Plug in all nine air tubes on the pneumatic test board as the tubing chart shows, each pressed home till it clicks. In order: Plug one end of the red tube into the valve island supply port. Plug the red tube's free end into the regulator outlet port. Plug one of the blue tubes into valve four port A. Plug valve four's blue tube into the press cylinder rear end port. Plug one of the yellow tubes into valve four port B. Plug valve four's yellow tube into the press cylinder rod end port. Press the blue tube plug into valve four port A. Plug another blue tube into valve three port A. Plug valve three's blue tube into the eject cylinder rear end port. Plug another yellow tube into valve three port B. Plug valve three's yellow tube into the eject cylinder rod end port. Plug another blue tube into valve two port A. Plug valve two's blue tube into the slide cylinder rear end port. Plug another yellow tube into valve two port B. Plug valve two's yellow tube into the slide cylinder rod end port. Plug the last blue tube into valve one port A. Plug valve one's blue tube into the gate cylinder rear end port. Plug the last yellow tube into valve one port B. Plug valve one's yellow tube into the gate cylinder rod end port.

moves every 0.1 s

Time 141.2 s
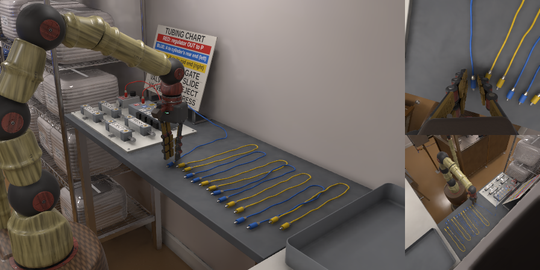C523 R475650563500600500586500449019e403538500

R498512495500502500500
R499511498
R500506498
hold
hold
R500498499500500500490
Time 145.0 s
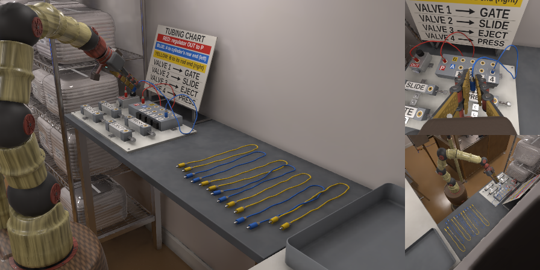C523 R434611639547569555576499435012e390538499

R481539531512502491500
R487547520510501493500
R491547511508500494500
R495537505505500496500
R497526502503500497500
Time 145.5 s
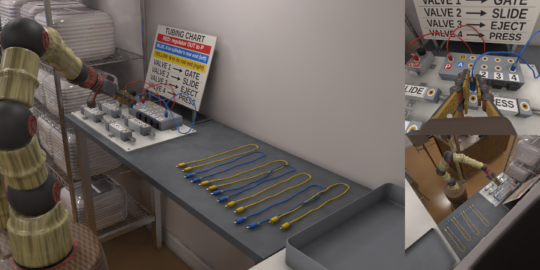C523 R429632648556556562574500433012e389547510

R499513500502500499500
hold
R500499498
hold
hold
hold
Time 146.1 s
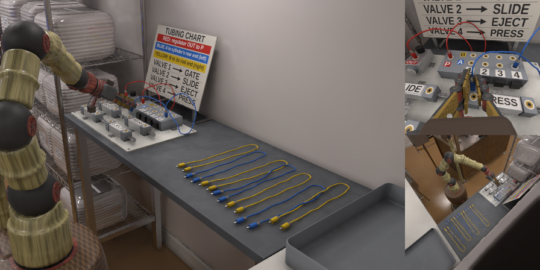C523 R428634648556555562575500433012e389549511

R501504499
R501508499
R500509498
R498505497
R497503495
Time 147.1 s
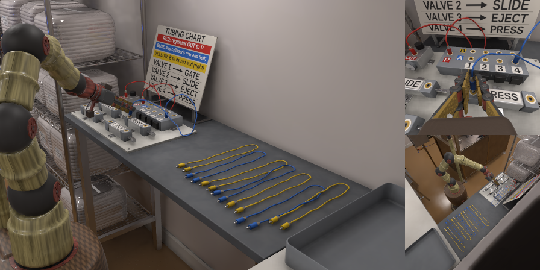C523 R427638646556553563575500433012e388551511

R495502492
R496502493
R497505495
R499508496
R500511497
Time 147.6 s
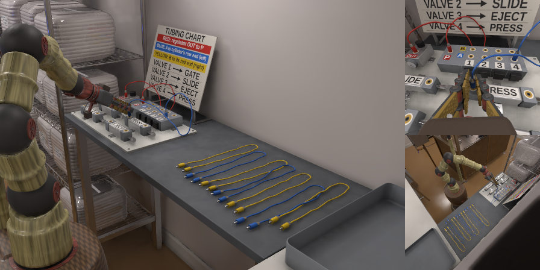C523 R425638644556554563575500433012e388551509

R500512497
R500512497
R499511497
hold
hold
hold
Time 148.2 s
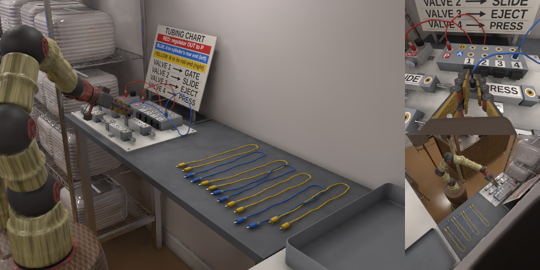C523 R425640644556553563575500433012e388552510

R500503498
R500500499498500501512
R500499499
hold
hold
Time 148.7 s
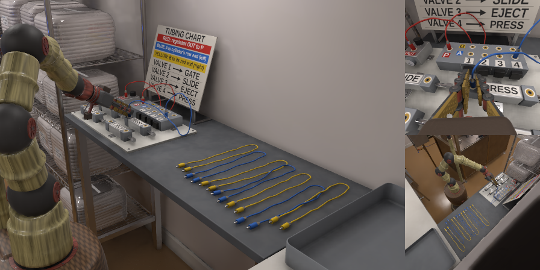C523 R425640644556555562574500433015e388551510

hold
hold
R499498498
R497493495
R493486491
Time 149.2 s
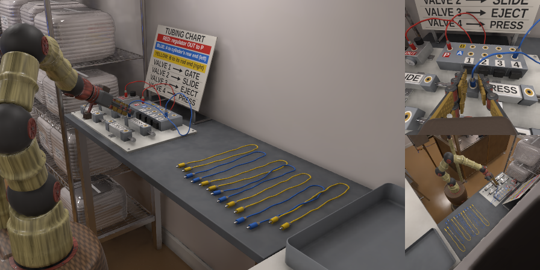C523 R425639644556555562575500433024e388551510

R490472485
R490462481499500501500
R492452479498500502500
R496448478497500503500
R502448475495501505500
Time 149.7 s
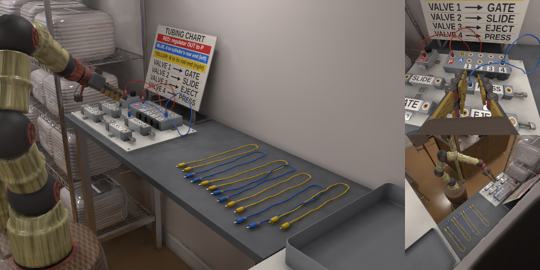C523 R421619634554558561575500434024e388544496

R508453470493501506500
R519468465491501508500
R530483460489501509500
R538498458488502511500
R540506459488502511500
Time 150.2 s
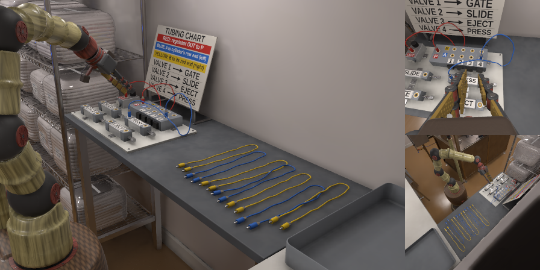C523 R433609616544575549574500433024e388538481

R540512459488502511500
R540512460488502510500
R541512459488503510500
R541512459488503510500
R541512460489502510500
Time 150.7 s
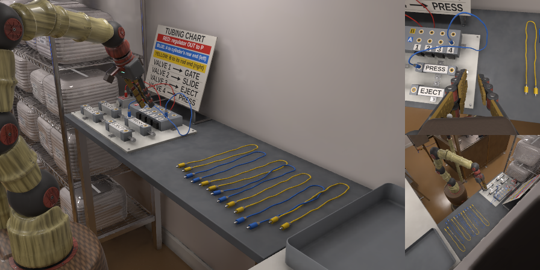C523 R453616597530590532572500431024e386536482

R541513460488502510500
R541513459488502510500
R540514460488502510500
R538520461489502510500
R537525463490502509500
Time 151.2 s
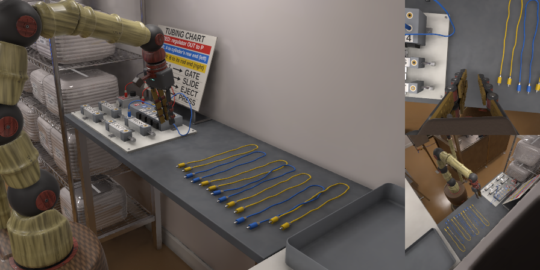C523 R472625578513598514570501429024e393535492

R534532465491502508500
R530537468491502507500
R525540473492501506500
R521537478494501505500
R516529483496501503500
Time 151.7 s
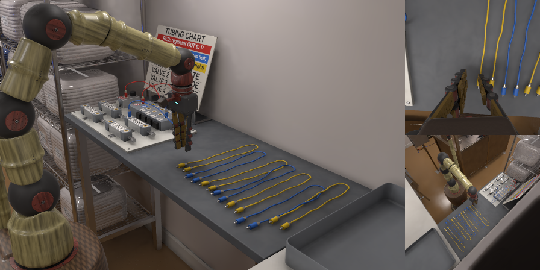C523 R485643565501600502569501428024e406538502

R510520488497501502500
R505509493
R501502497
hold
hold
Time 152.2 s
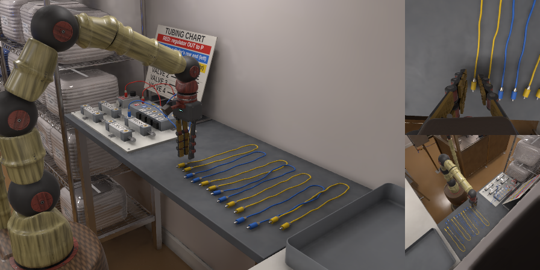C523 R487647563500600500569500427024e410539504

hold
R500500497500502500500
R499501496500505500500
R497504494500509500500
R496506493500511500500
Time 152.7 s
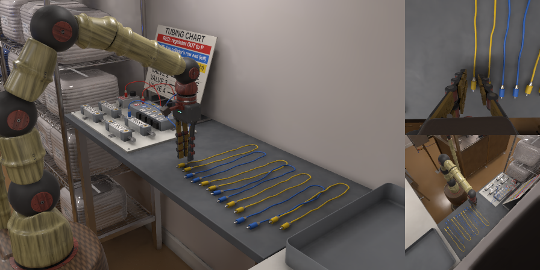C523 R487649561500600500562500422024e410539504

R496512492500508500500
R496514494
R497511496500501500500
R499503498
hold
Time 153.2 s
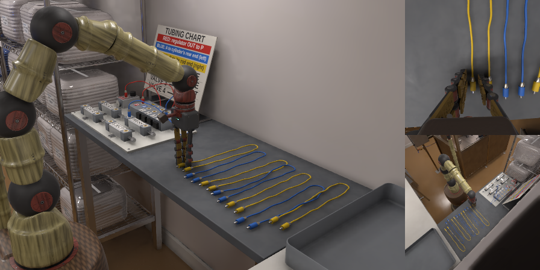C523 R486654560500600500558500418024e410540503

R499498499501500500483
hold
R500499499500500500500
hold
hold
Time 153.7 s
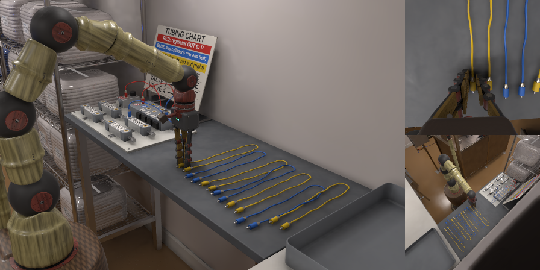C523 R486654560500600500558500418013e410540503

hold
hold
hold
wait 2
R499490500501501499500
R499480502502502498500
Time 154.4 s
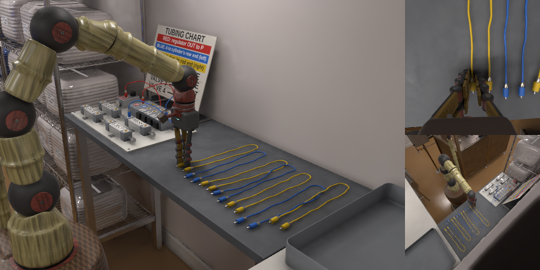C523 R486653560500600500557500418011e409540503

R498465506503504496500
R498456511504506494500
R497449519505508492500
R496449526505509491500
R495454535505510490500
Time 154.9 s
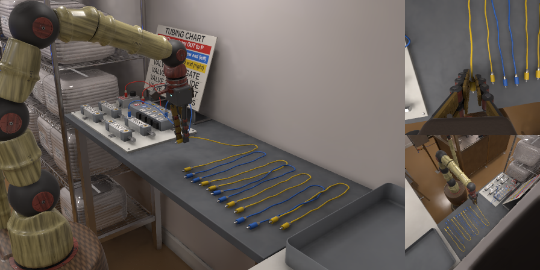C523 R484632568512599506548499412011e400536497

R495461543506511488500
R494470550507512487500
R492477553507513486500
R492481555506512486500
R492482555505512486500
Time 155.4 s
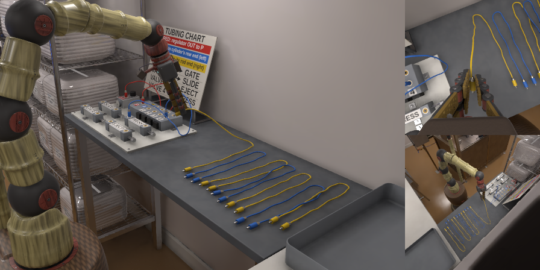C523 R481618593536593510528499404011e398536501

R493483555504512485500
R492483555504512485500
R492483555503512485500
R493485554502512485500
R493493553501513484500
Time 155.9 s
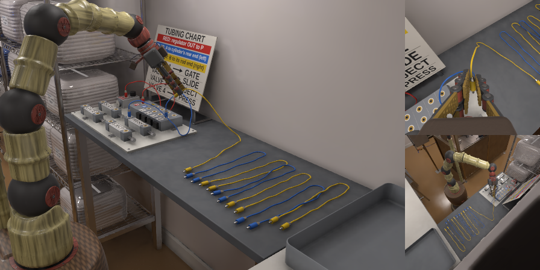C523 R478610621559581503507499400011e401541521

R493504551501513484500
R494521544500512484500
R496535536499511485500
R497545524499510487500
R498545515499508490500
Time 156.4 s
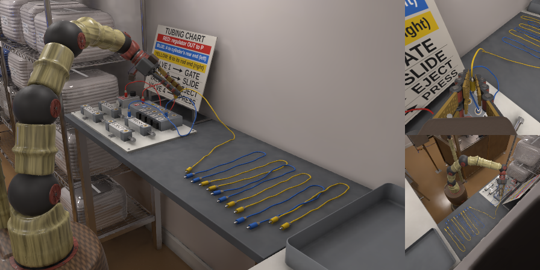C523 R475621643577563488485500401011e401556550

R499537507499505493500
R500525503499503495500
R500512500
hold
R500498498
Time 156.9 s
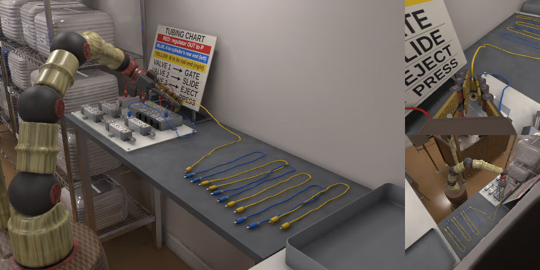C523 R474633646581557483480500402011e401563558

hold
hold
hold
R501504499
R502508499
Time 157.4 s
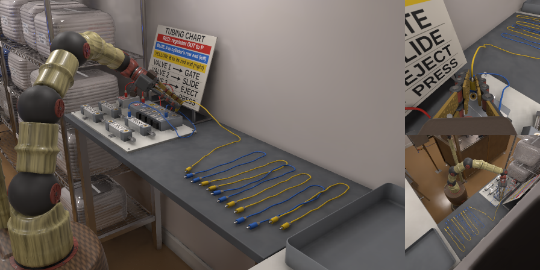C523 R474633646580557484480500402011e401563558

R500509499
R497506499
R495504499
R494504499
R493504500
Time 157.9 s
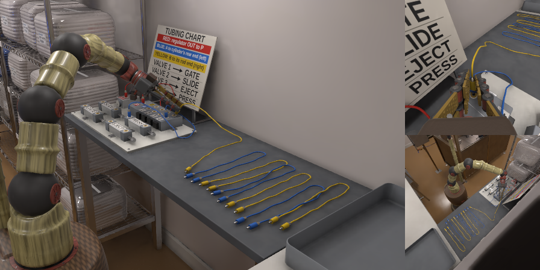C523 R474636646581556484480500402012e401564559

R492502500
R490501500
R489501500
R490502500
R492503500
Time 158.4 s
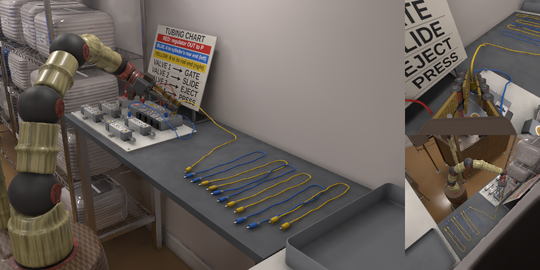C523 R471636647581556484480500402012e400564559

R495506499
R497509498
R498511497
R498513497
R498513498
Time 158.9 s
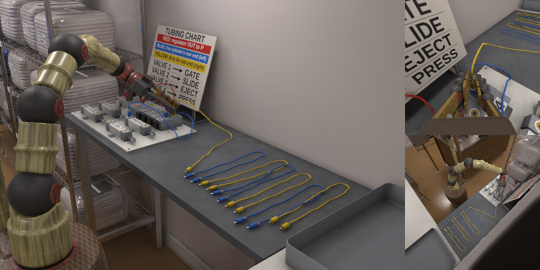C523 R470638647581556484480501402012e399565560

hold
R498510498
hold
hold
R499504498
R500500499499500502512
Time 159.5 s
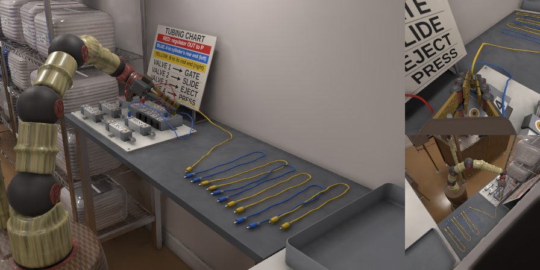C523 R470638647581556484480500402012e399565560

R500499499
hold
R500499498501500501500
hold
hold
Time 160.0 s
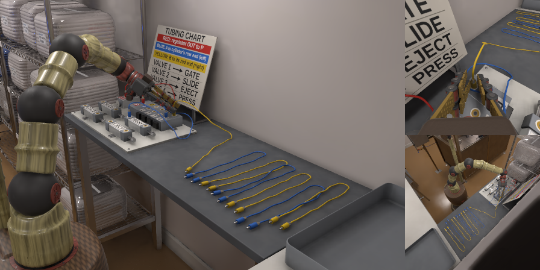C523 R470637647580557483480500402022e399565560

R498499497
R494493498
R489486499
R484472499500500501500
R480460498501500502500
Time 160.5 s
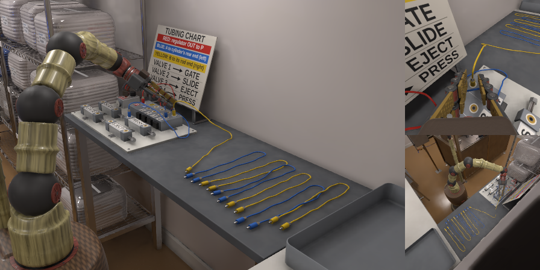C523 R466631647580558483480500402024e398563558

R481449494501500504500
R485441489501499505500
R491449479501496508500
R497460472501492510500
R505476464501488511500
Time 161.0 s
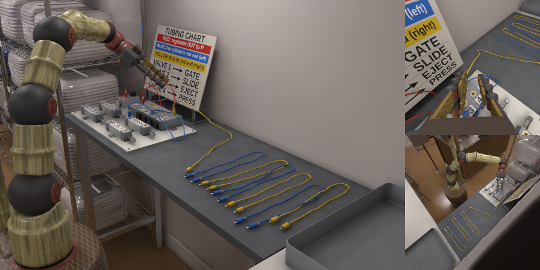C523 R460608639573567491488500401024e396551544

R510491460501486511500
R513503460500484511500
R514507461500484512500
R514508461499484512500
R514508461498484511500
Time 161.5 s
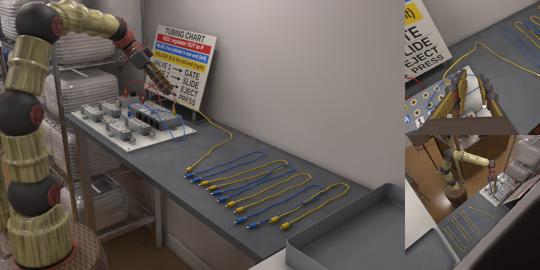C523 R467611619559580509516500401024e397539516

R514507461498483511500
R515507461497483511500
R515507461497484511500
R515508462496484510500
R514508462495483510500
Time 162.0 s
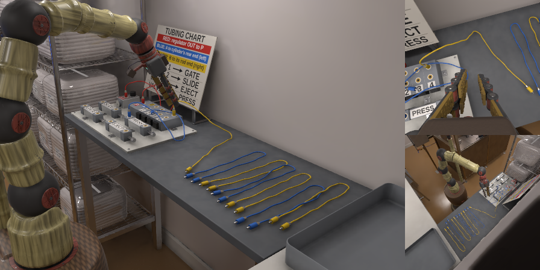C523 R475616601539590519544500410024e395536499

R514508461494483509500
R514508462494483509500
R515509462493484509500
R515509462493483508500
R514511462492483508500
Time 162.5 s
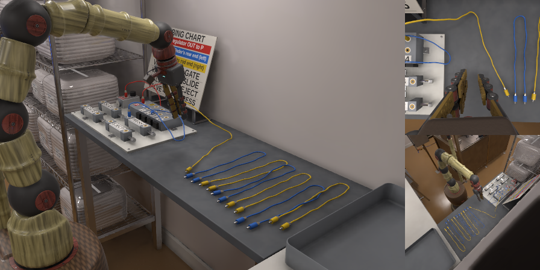C523 R482621582519597518568500427024e397535496

R513516462491483507500
R514521462491484507500
R514529462491484506500
R514535463491484506500
R512539467491486504500
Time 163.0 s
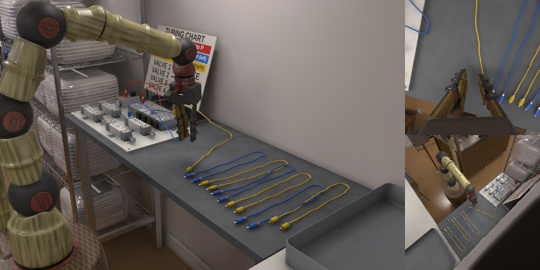C523 R489635564503600507586501449024e404537499

R509539472492488503500
R506531479494492502500
R504521485497495501500
R502509491498497500500
hold
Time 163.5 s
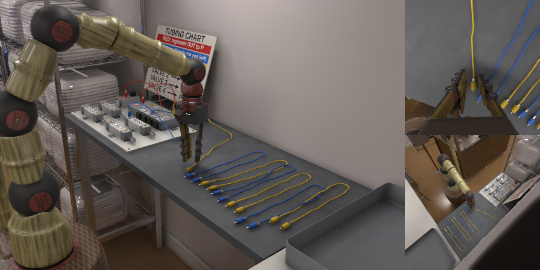C523 R491647556500600500591500459024e411539502

hold
hold
hold
R499504496500502500500
R498510493500503500500
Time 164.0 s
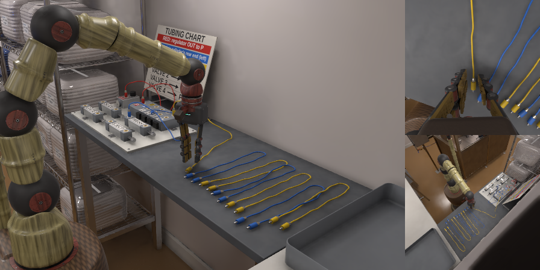C523 R491648556500600499591500458024e411539502

R497515491500504500500
R497514491501504500500
R497509493
hold
R500499499
